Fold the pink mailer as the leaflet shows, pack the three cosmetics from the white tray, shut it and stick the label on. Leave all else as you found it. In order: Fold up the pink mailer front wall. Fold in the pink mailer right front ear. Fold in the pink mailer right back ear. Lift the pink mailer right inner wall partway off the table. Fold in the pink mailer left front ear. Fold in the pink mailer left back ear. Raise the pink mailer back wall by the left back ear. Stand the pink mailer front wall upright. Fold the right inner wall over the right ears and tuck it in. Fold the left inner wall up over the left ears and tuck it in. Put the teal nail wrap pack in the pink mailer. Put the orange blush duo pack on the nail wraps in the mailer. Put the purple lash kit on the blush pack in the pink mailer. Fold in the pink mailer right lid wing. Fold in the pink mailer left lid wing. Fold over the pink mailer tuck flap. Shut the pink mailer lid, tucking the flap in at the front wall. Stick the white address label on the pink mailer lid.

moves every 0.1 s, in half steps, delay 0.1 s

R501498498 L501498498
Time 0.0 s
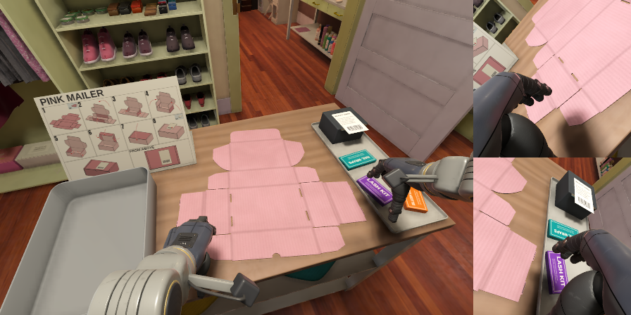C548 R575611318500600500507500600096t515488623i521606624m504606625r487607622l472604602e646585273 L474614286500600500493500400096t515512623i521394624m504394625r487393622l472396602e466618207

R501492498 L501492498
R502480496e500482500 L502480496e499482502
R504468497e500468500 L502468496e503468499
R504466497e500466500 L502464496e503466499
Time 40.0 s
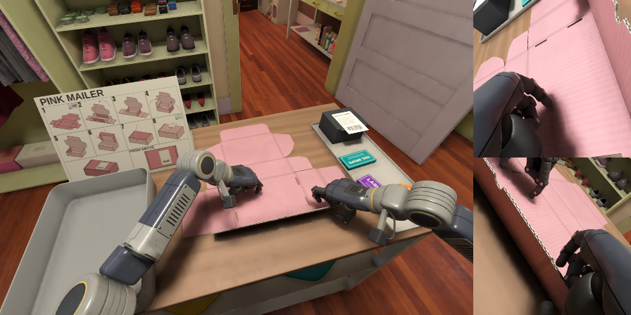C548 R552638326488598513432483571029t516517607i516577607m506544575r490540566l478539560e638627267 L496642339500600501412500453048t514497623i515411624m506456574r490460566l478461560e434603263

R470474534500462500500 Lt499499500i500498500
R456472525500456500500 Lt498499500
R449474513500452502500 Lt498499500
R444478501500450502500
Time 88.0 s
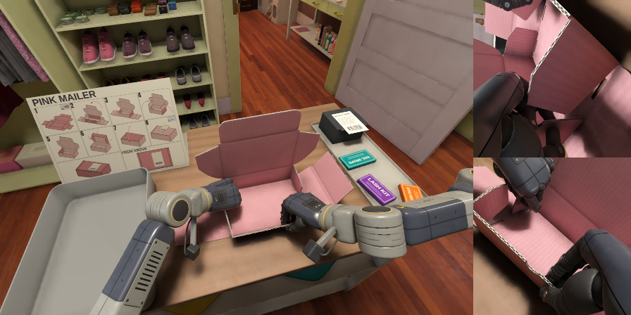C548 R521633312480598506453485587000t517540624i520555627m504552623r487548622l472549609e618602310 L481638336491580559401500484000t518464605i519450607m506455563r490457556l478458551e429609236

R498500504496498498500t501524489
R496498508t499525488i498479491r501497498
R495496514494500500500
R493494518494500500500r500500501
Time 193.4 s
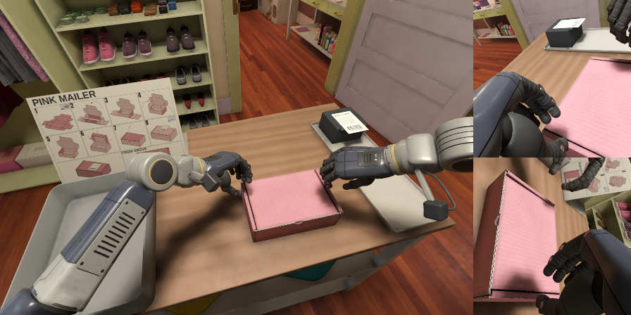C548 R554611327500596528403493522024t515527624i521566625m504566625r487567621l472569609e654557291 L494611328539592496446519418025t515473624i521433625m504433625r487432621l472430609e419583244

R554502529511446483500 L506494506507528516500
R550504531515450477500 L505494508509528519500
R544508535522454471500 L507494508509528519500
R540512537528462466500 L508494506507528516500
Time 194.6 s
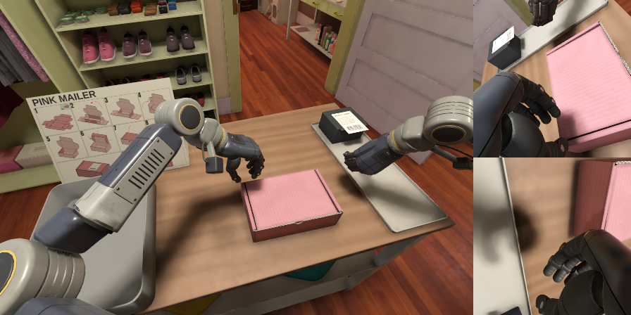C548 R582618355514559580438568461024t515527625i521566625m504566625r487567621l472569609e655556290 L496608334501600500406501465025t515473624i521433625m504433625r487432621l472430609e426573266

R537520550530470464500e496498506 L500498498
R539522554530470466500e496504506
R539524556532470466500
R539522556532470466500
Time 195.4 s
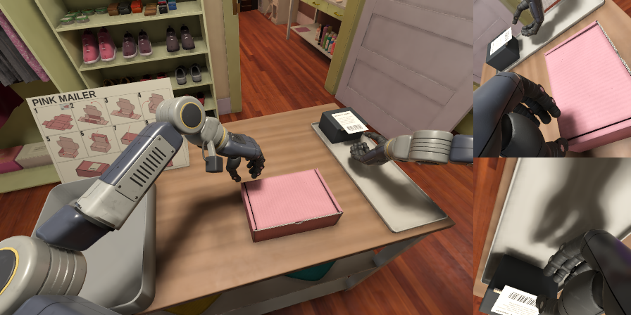C548 R597626380492514599496599486024t515527625i521566625m504566625r487567621l472569609e655560292 L496608334500600500406500466025t515473624i521433625m504433625r487432621l472430609e427573267

R511506515509492491500
hold
hold
R500498498500500500500
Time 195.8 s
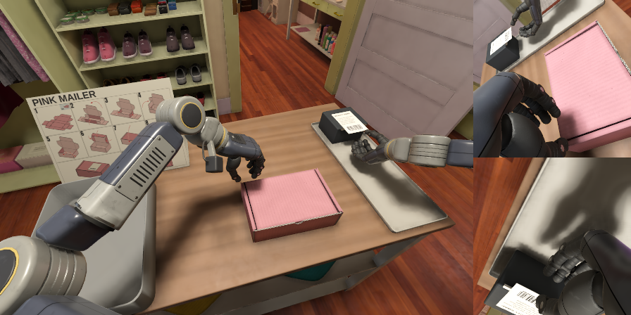C548 R598626383489511599501599489024t515527625i521566625m504566625r487567621l472569609e655562292 L496608334500600500406500466025t515473624i521433625m504433625r487432621l472430609e427573267

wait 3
R498498496 L498500496
hold
hold
R498498498
hold
R498498500
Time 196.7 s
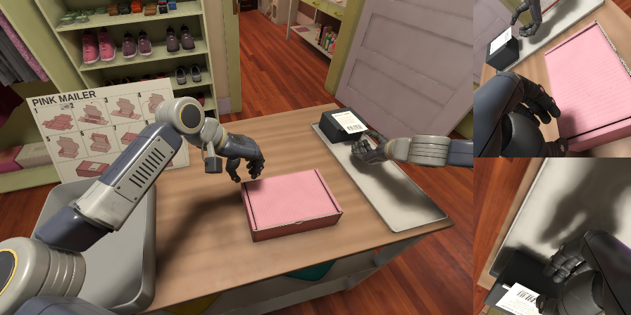C548 R598626382489511599501599489024t515527625i521566625m504566625r487567621l472569609e655562292 L496609334500600500406500466025t515473624i521433625m504433625r487432621l472430609e426573267

R495498514
R490496529
R488496539
R488498539500498500500
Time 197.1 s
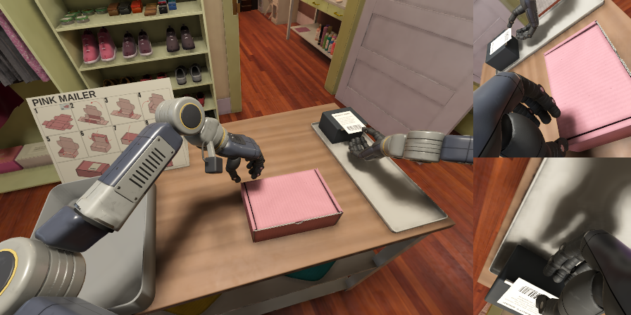C548 R597626387489511599501599489024t515527625i521566625m504566625r487567621l472569609e653561294 L496608334500600500406500466025t515473624i521433625m504433625r487432621l472430609e426573267

R491498523
L500498498
hold
hold
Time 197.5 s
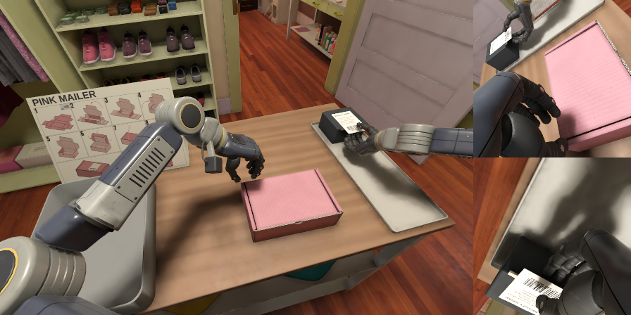C548 R595626391488511599501599489024t515527625i521566625m504566625r487567621l472569609e650561298 L496608334500600500406500466025t515473624i521433625m504433625r487432621l472430609e426573267

Rt500504500i500497500m500496500r500498500l500497500
Rt500506500i500495500m500495500r500496500l500495500
Ri500495500m500495500
Rt500505500i500495500m500495500r500496500l500495500
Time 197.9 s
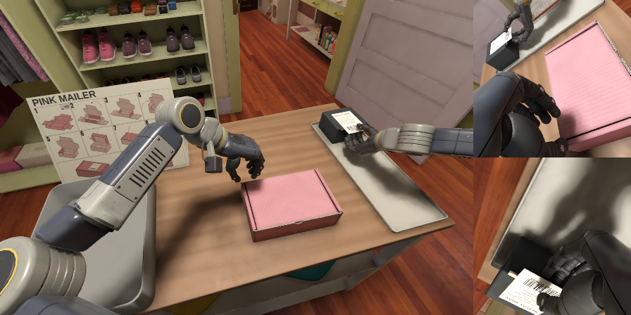C548 R595626391488511599501599489015t515532625i521562625m504562625r487564621l473565609e650561298 L496608334500600500406500466025t515473624i521433625m504433625r487432621l472430609e426573267

Rt500505500i500495500m500495500r500496500l500495500
Rt500505500i500495500m500495500r500496500
Rt500505500i500494500m500494500r500496500l500495500
Rt500505500i500494500m500494500r500496500l500496500
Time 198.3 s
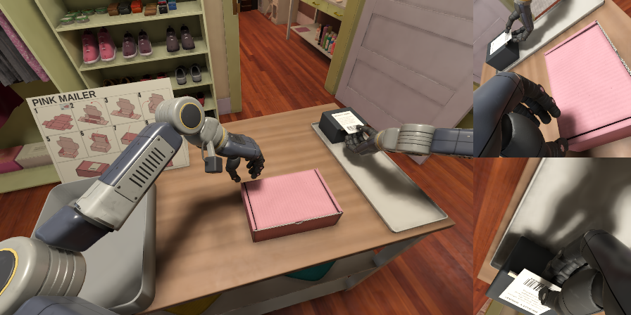C548 R595626391488511599501599489003t515538625i521556626m504556626r487559621l472559609e650561298 L496608334500600500406500466025t515473624i521433625m504433625r487432621l472430609e426573267

Rt500505500i500494500m500495500r500496500l500495500
Rt500503499i500497499m500498499r500491500l500494500
Rt501508497i500497498m500498498r500491500l500493500
Rt501510496i500496497
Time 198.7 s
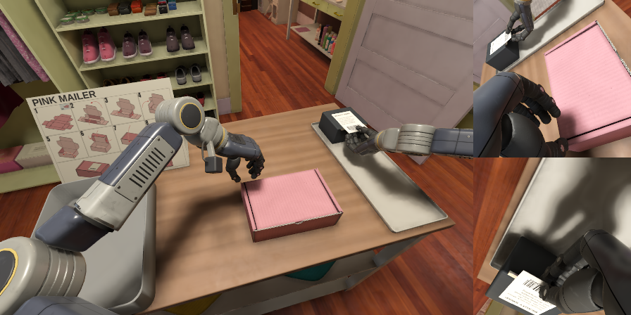C548 R595626391488511599501599489000t515539625i521551626m504552625r487551622l472552609e650561298 L496608334500600500406500466025t515473624i521433625m504433625r487432621l472430609e426573267

Ri500498498
Rt501511497i499495498m500497500r500498500
Rt501509497m501496499
Ri499493498m501495499
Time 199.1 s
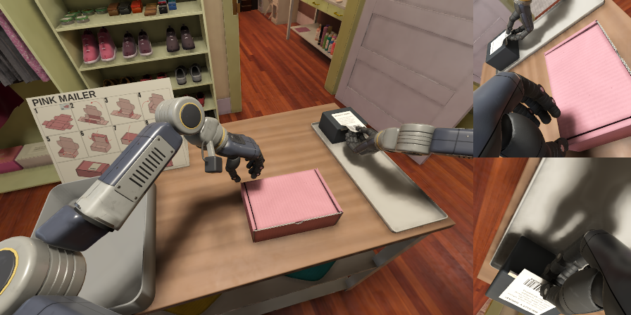C548 R595626391488511599501599489000t515541624i521553626m503553626r487547621l473549609e650561298 L496608334500600500406500466025t515473624i521433625m504433625r487432621l472430609e426573267

R500498498
hold
hold
R503492490
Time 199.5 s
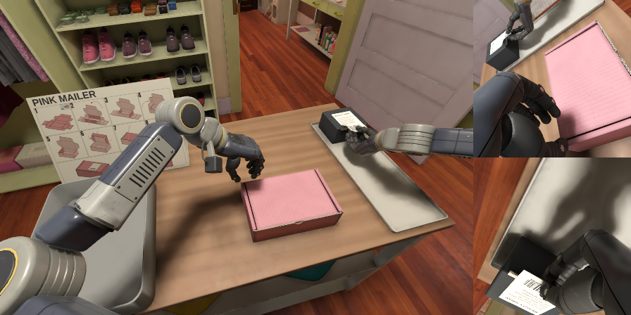C548 R595626391488511599501599489000t515541624i521552626m504552626r487547621l473549609e650561298 L496608334500600500406500466025t515473624i521433625m504433625r487432621l472430609e426573267

R505484480
R508474466
R509464458
R507460458
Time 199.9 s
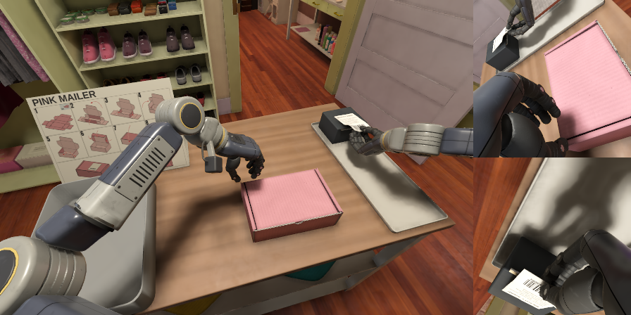C548 R596622387488511599501599489000t515540624i521552626m504552626r487547621l473549609e652558295 L496608334500600500406500466025t515473624i521433625m504433625r487432621l472430609e426573267

R501462456e516482473
R485470449e517504477
R468476440e507506490 L502498498
R452480431498502500500e494502508 L514498501500502500500
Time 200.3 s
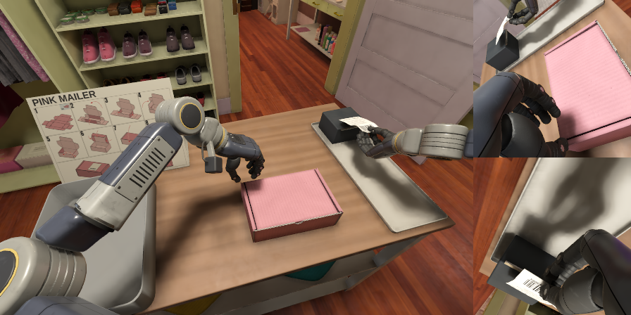C548 R594614374488511599501599489000t515540624i521552626m504552626r487547621l473549609e656555288 L496608334500600500406500466025t515473624i521433625m504433625r487432621l472430609e426573267

R440484426498502498500 L530498504500504502500
R435488424498502498500 L550500509500508502500e522488535
R434486426498502500500 L566500510500510500500
R436486426496502500500 L573498513500510500500
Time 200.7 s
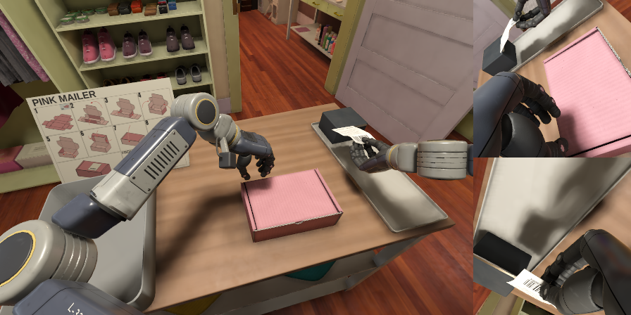C548 R580611358490513599501599487000t515540624i521552626m504552626r487547621l473549609e652555294 L506608336500600499404499471025t515473624i521433625m504433625r487432621l472430609e431571274

R434488426 L577496513500512502500
R430490428498500500500 L575496513500512502500e549488553
R426494431496500500500 L569498512502510500500e545488545
R422498435496502500500 L556498509502508500500
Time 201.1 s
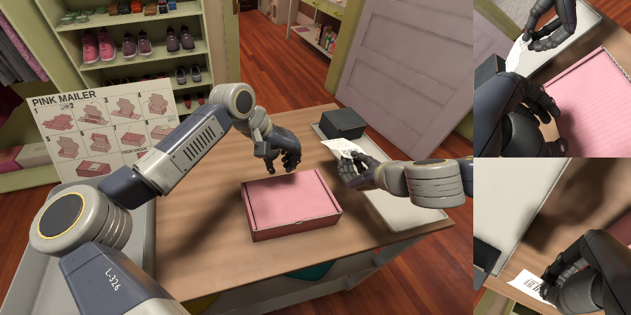C548 R567610345490515598501599485000t515540624i521552626m504552626r487547621l473549609e643555303 L521608339498600499402498478025t515473624i521433625m504433625r487432621l472430609e439570283

R417500441496502500500e382502563 L538498504500506500500
R413504447e373492552 L518498501
R413506451496502498500e373502542
R413506451e376514530 L500498496
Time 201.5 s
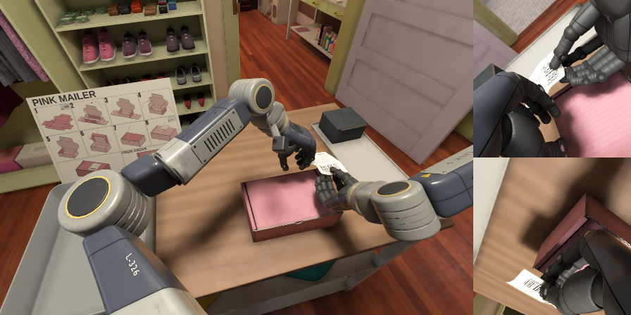C548 R549610333491518598502598482000t515540624i521552626m504552626r487547621l473549609e619555317 L528608340498600499402498482025t515473624i521433625m504433625r487432621l472430609e445569289

R417506453496500500500
R434506462
R454502473498502500500
R477502485
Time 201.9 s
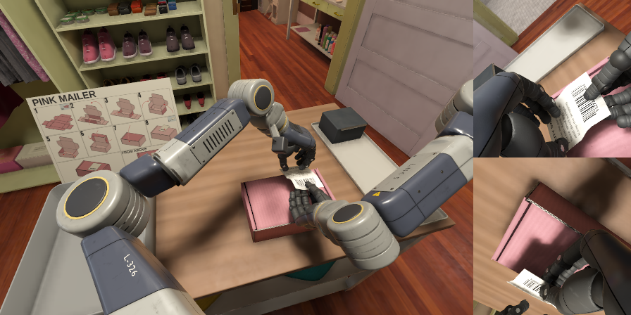C548 R532612323493521598503598480000t515540624i521552626m504552626r487547621l473549609e591558321 L528608340498600499402498482025t515473624i521433625m504433625r487432621l472430609e445569289

R492500494
hold
hold
hold
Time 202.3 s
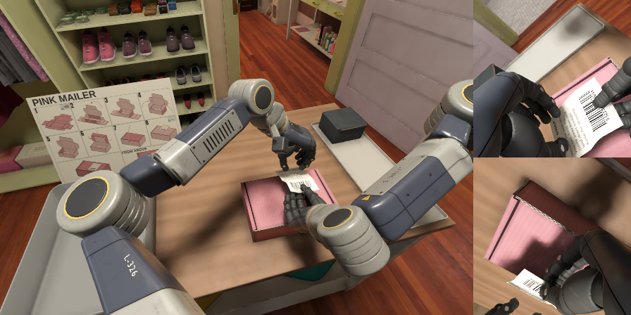C548 R531612323493521598502598479000t515540624i521552626m504552626r487547621l473549609e590559321 L528608340498600499402498482025t515473624i521433625m504433625r487432621l472430609e445569289

hold
R500504500496498500500
R500512500490496499500 L500502498
R500518498482494497500 L502516498
R500522496478494495500t501509497i500495498m500496497 L502530498
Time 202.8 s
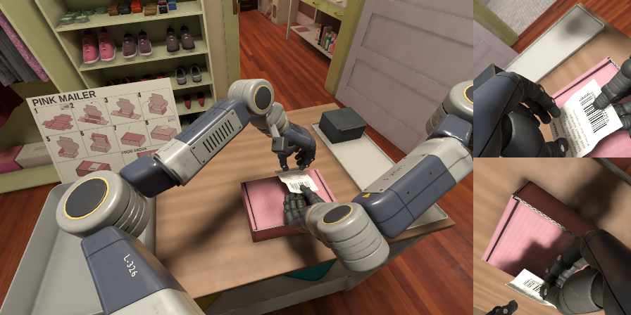C548 R531614323491526596504597474000t515540624i521552626m504552626r487547621l473549609e593560321 L528609340498600499402498482025t515473624i521433625m504433625r487432621l472430609e445570289

R501522488476496495500 L502540498
R503520480476498495500 L500544500
R505514480482500497500 L500540498e502518500
R505510484486500497500 L500530498e502512500
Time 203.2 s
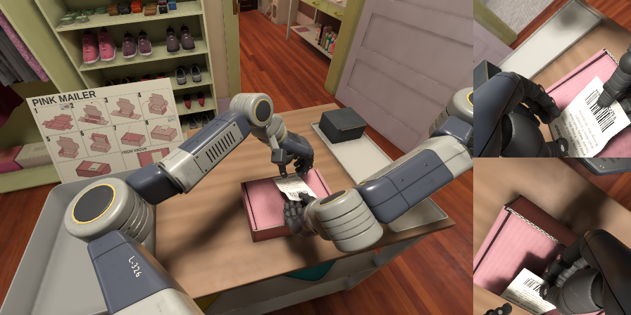C548 R531619320490543590508590458000t515541624i521552626m504551625r487547621l473549609e595564322 L528618340498600499402498482025t515473624i521433625m504433625r487432621l472430609e445574288

R503504488 L500516496e498508498
hold
hold
hold
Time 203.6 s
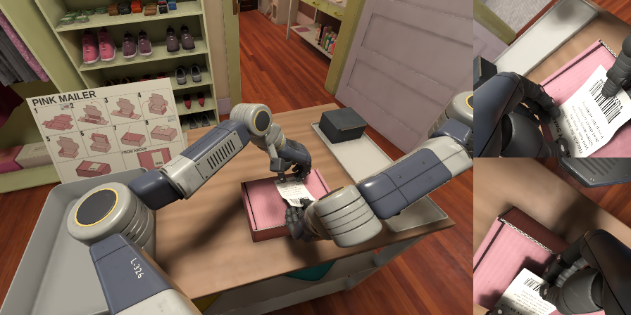C548 R531620318491547588509588454000t515541624i521552626m504551625r487547621l473549609e595564322 L528621340498600499402498482025t515473624i521433625m504433625r487432621l472430609e445575288

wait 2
L502498498
R502502500
Re504494500
hold
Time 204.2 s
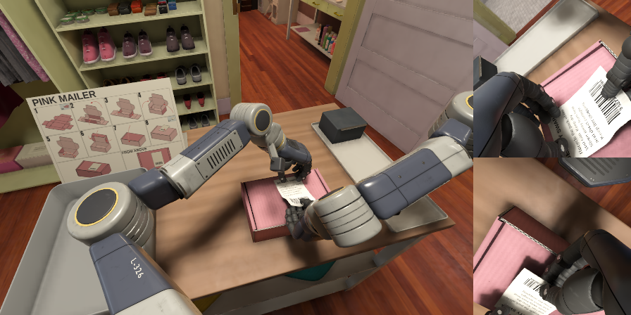C548 R532621318491547588509588454000t515541624i521552626m504551625r487547621l473549609e595564322 L528621340498600499402498482025t515473624i521433625m504433625r487432621l472430609e445575288

L502500498
hold
Rt500504499i500497499m500498499 L498510500500500504500
R502498498t500501500i500499500m500499500 L492528502499500510500
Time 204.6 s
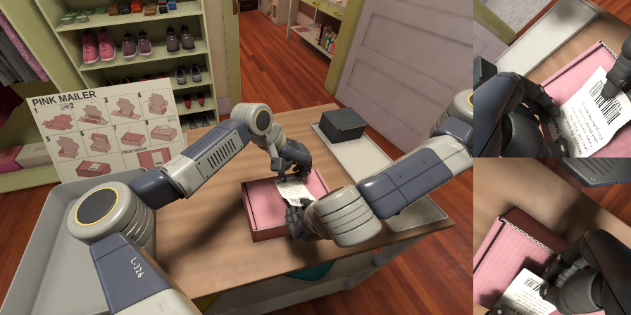C548 R532621318491547588509588454000t515540624i521552626m504552625r487547621l473549609e595564322 L528621340497600499402497482025t515473624i521433625m504433625r487432621l472430609e445575288

Rt500498500i500502500m500502500r500502500l500502500 L492532502500500504500
R502496500t500497500i500503500m500503500r500503500l500503500 L492520500503500486500
R500496502t500496500i500504500m500504500r500505500l500505500 L490514499503500482500
R500494502t500492500i500511500m500508500r500509500l499509500 L494502498
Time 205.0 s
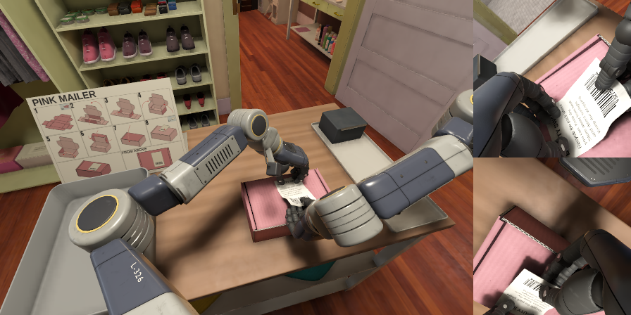C548 R532620319491547588509588454002t515537625i521554626m504555626r487550621l473552609e596563322 L526624340503600500402503482023t516471624i521433625m504433625r487432621l472430609e443580286

Ri500512499m500510499r500513500l500511500 L503496484500500496500t499503501
R504496500i499511499m500509499r500512500 L510494461t499504501e483498485
R502496494i499507499m500506499l500507500 L511502455t500503501e483496485
R503498490t500499500i500500501 L506514472t500501500
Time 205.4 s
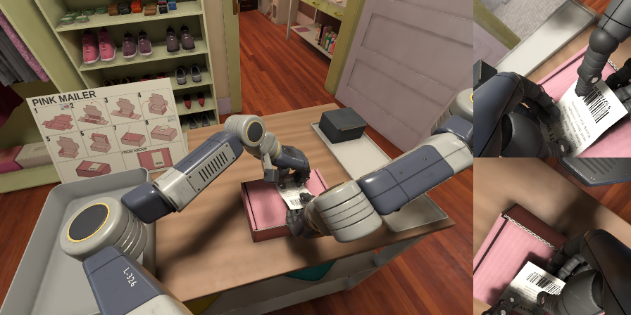C548 R532619319491547588509588454019t515531624i521567625m504564624r487563621l473563609e596563322 L528623335505600501402505482026t514474625i521433625m504433625r487432621l472430609e440580283

R503500484i500497501m500504501 L503520490498500508500t501500500
R505500478m501501501 L504520496495502522500
R508500468i500497500 L504520498495502524500t503500500
R511498457i500496499m501500500
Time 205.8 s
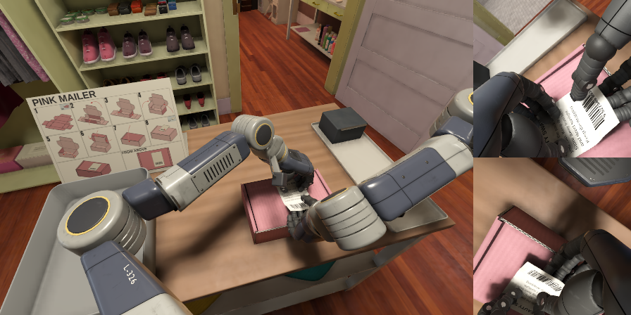C548 R532619316491546588508589455021t515531624i521566626m504567627r487564621l472566609e594563322 L529624333495600498402495483024t515474624i521435624m504434624r487432621l472430609e443575287

R511496449m500499499 Lt501500500
R509494446i500495498m500498498 Lt499500500i499496502m499497502
R511490451500498500500e480484499 L494510504t499500500i499494502m499496503
R517484457504498502500i500496499m500495497e482462495 L494500502i499492503m499495503
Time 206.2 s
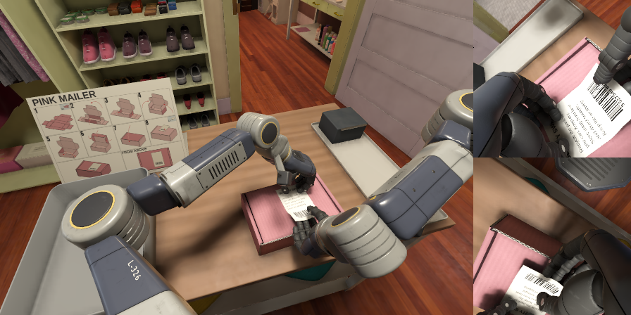C548 R534618307491546588509589455018t515531625i521562625m504566625r487564621l472566609e590562321 L528624333494600498402494483022t515474624i521437624m504435624r487432621l472430609e443575287

R534482476510500503500i500501501m500497500e500456494 L499494488500498504500i500492502m500495503
R560482500510500503500i500502501e544466495 L508494464i500493501m500496502
R579480511510500503500m500500501 L511504457i501497500m500497501
R587478511512500503500 L510516473i500502499
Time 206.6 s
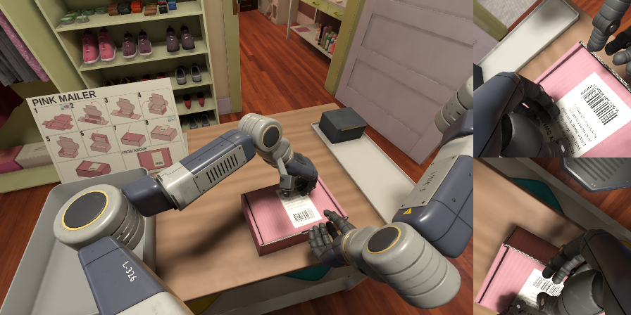C548 R546614305489539591507592461017t515530625i521563626m504563625r487564621l472566609e598555320 L529623328493600498402493482028t515474624i521429626m504432626r487432621l472430609e442574285

R587480519510502501500 L503522488500500494500i500504499
R582484533506502500500 L496520494503500482500m500497501e480538475
R578486541 L492512494503502482500
R574488543502500500500 L496500496501502490500i501499500m500498501
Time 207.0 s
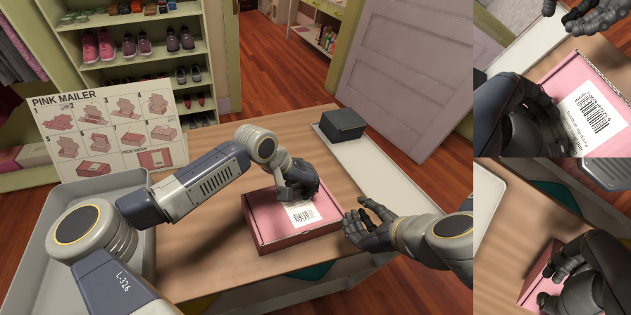C548 R562610311489535593506594466018t515531625i521563626m504564626r487564621l472566609e617552317 L530624327502600501402502481025t514473624i521433625m504432625r487432621l472430609e439577282

R564490540e627512426 L503494484t501497500i500501500m500502499
R550492533e594528436 L508492460t501502501i500500501m500502499
R531494518e557532459 L509500458
R512496505e525514484 L503516476
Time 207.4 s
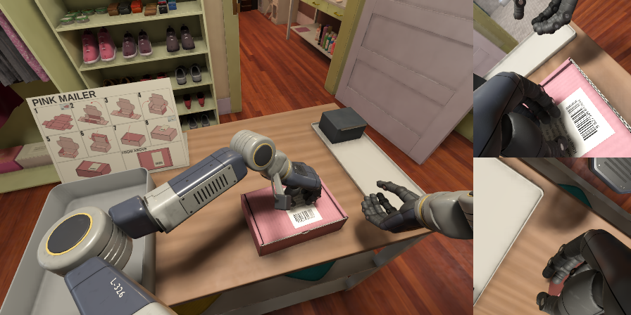C548 R574609319489534593506594466018t515530625i521563626m504564626r487564621l472566609e644555302 L531623321505600501402505482024t515472624i521433626m504433625r487432621l472430609e436579280

L500520492498500508500i500500499
L500518498495500522500
L504516500495500522500t502502501
L500514500497500512500t502502501
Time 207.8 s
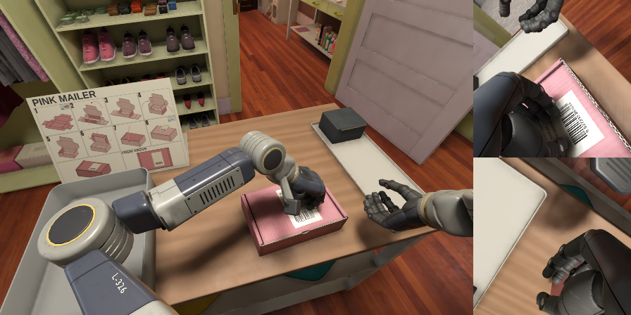C548 R575608319489534593506594467018t515530625i521563626m504564626r487564621l472566609e647556299 L532624320495600499402495482023t514473624i521435624m504435624r487432621l472430609e439575283

Lt501501500i500498502
Li500497502m501496502
Li500496502m501496502
R500500500 Lm501496502
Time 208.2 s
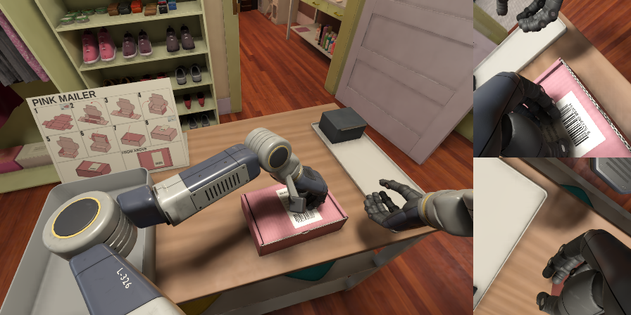C548 R575608319489534593506594467018t515531625i521563626m504564626r487564621l472566609e647556300 L532624320495600499402494482024t515474624i521435625m504434624r487432621l472430609e440574283

L494512498t500504500i500491502m500492502r500496500l500496500
L494498498500500502500t500512500i500480501m500481502r500488500l501489500
L492482498500500498500t500516500i500473500m500478501r500486500l500484500e492492494
L478462495500500494500i500475499m500476500r500488500e477488479
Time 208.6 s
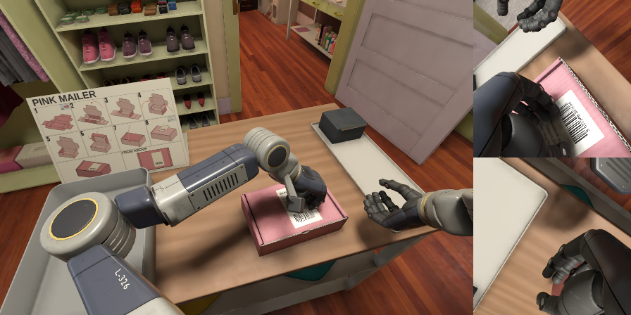C548 R575609320489534593506594466018t515531625i521563626m504564626r487564621l472566609e647556299 L531623320495600499402495482051t515484625i521417626m504418626r487422622l473419609e439574283

L458448491502500494500i500495499m500492499e464488464
L439452486i500505500m500502500e459494453
L427460483i500508500m500507500e461496450
L425466483e463496448
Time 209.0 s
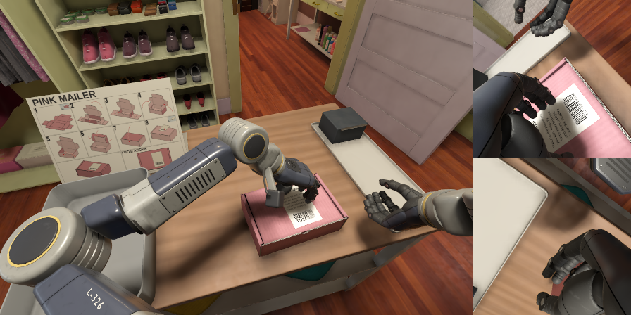C548 R575608319489534593506594467018t515531625i521563626m504564626r487564621l472566609e647556299 L519612317498600500402498481062t515491624i521414625m504413626r487416622l472413609e430572273

L425468485i500502500m500503500e467496448
L427466485e469496448
L433468486e473496450
L447476487e480496461
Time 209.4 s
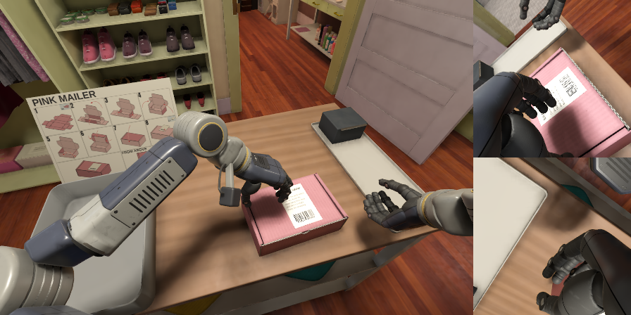C548 R575609319489534593506594466018t515531625i521563626m504564626r487564621l472566609e647556299 L504606315498600500402498481060t515491624i521415625m504416626r487416622l472413609e425571264

L463482490e488496473
L480490495e496500492
hold
L500500500
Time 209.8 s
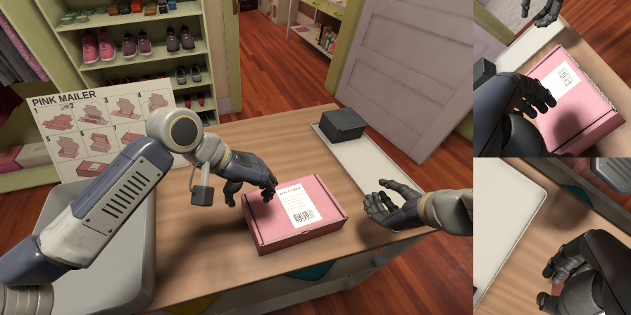C548 R575609319489534593506594466018t515531625i521563626m504564626r487564621l472566609e647556299 L497603313498600500402498481060t515491624i521416625m504416626r487416622l472413609e422571257

L500500498500500500500
L502502496t500496500i500504500m500505500r500504500l500504500
L516504497t500488500i500512500m500512500r500512500l500512500
L534510498500498500500i500512500m500512500r500512500l500512500
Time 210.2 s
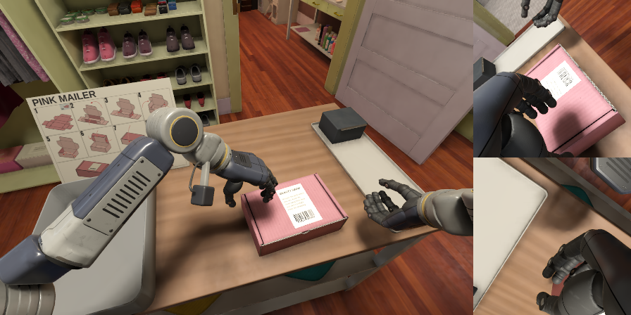C548 R575608319489534593506594467018t515531625i521563626m504564626r487564621l472566609e647556299 L498603313498600499402498481056t515489624i521418625m504418626r487418622l472416609e422571257

L552516497500496500500t500489500i500511500m500506500r500510500l500510500e512492527
L566520496500494500500t500497500i500505500m500505500e516490535
L576522495500494500500t500497500i500503500l500502500e523492546
L580524495500494500500t500498499m500502499e527494550
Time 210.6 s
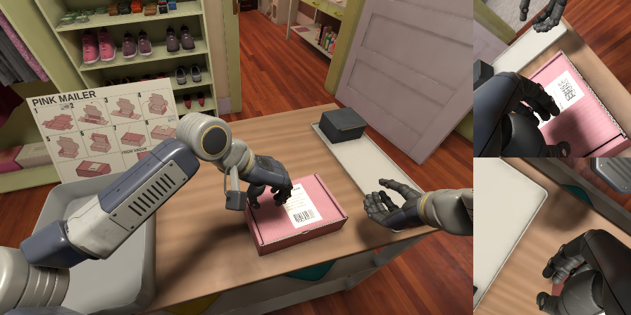C548 R575609319489534593506594466018t515530625i521563626m504564626r487564621l472566609e647556299 L512608313498600499402498478033t515478625i521430625m504430626r487430622l472428609e426570266

L580522497502492498500t501488498i500507499m500504499e533492554
L578524495502492498500t500497500i500502500m500501500e537494552
L568530494502494496500t500492498i500504499m500503499e533500544
L554536495502496494500t499505501i500496500m499498500
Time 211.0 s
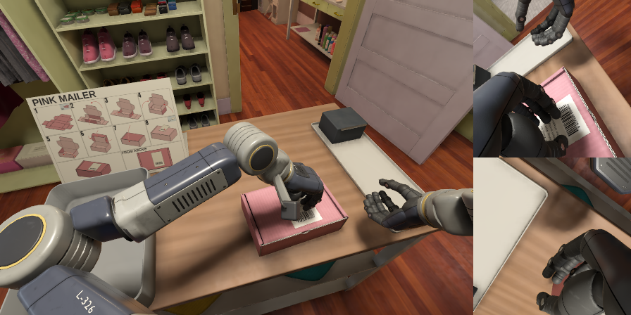C548 R575609319489534593506594466018t515530625i521563626m504564626r487564621l472566609e647556299 L529614313499600499404499473023t516471624i521434625m505432625r487430622l472428609e433568277

L530538496502498492500
L510538497503498490500i500496501m500498501
L498538498
L496536498
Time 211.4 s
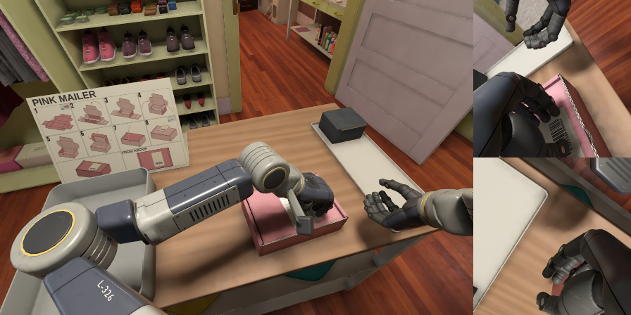C548 R575609319489534593506594466018t515530625i521563626m504564626r487564621l472566609e647556299 L533623312504600501404504471030t515475624i521430625m504430625r487430622l472428609e434575277

L498522498
L500512498500500502500
hold
hold
